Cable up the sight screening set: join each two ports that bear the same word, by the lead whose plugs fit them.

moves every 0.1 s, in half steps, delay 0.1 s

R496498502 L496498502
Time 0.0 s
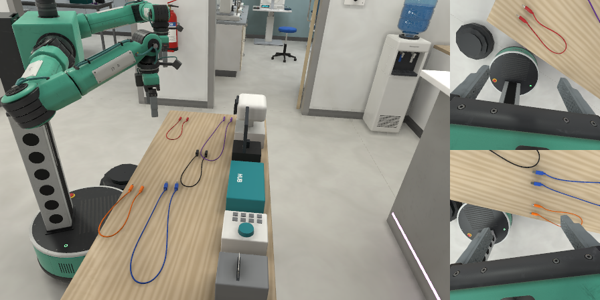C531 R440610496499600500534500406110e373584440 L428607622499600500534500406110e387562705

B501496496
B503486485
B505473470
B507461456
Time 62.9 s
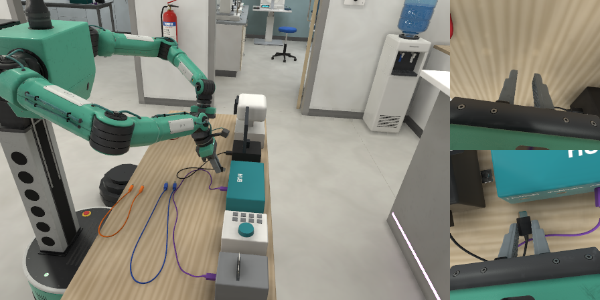C531 R501677504540591497493500400021e428598432 L477674571494594466598500483025e426598661

hold
hold
hold
R504494494
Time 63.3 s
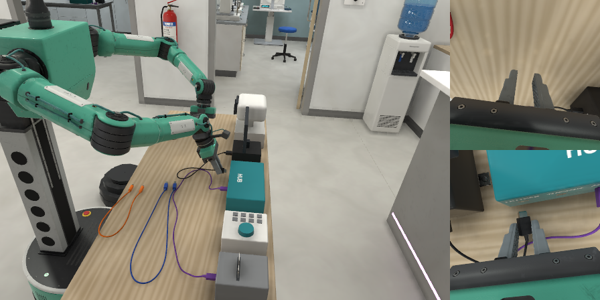C531 R501677505541591497492500400021e428598432 L477674571494594466598500483025e426598661

R510492489e504492505
R513494490
R511496495
R512498497
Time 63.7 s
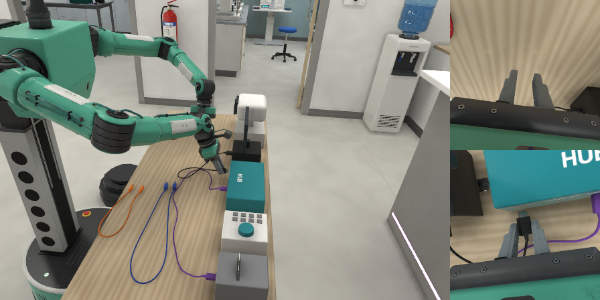C531 R503676503541591497492500400021e428597433 L477674571494594466598500483025e426598661

R514498498499500498500
R519496498498500496500
R525496498499500492500
R533496496
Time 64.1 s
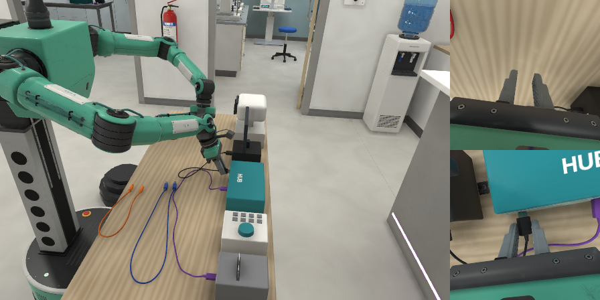C531 R504676503540592497493500400021e429597434 L476674571494594466598500483025e426598661

R540496496
hold
hold
R514502496
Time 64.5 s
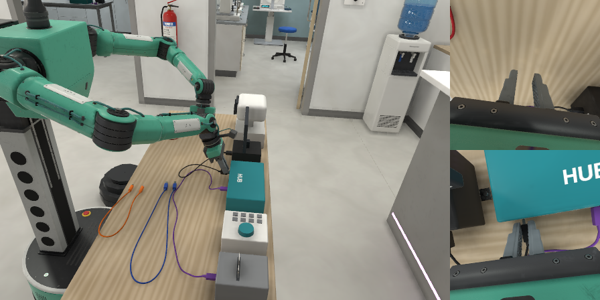C531 R507676503541591496492499400010e429597435 L477674571494594466598500483025e426598661

hold
hold
R507500497501500497500
R501500497500500500500
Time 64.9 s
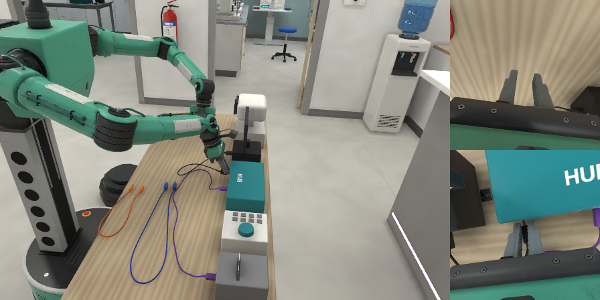C531 R507676503541591496492500400010e429597435 L477674571494594466598500483025e426598661

R498500496500500500500
hold
hold
hold
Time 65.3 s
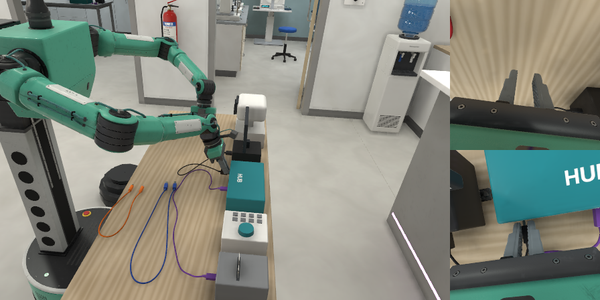C531 R507676503541591497492500400010e429597435 L477674571494594466598500483025e426598661

R473486508499490498500 L494494501505512491511
R445472519501478497500e491480474 L489490500510526483500e507482497
R426460541501470497500 L482484499513536475500
R420458561501464497500 L482480499513542470500
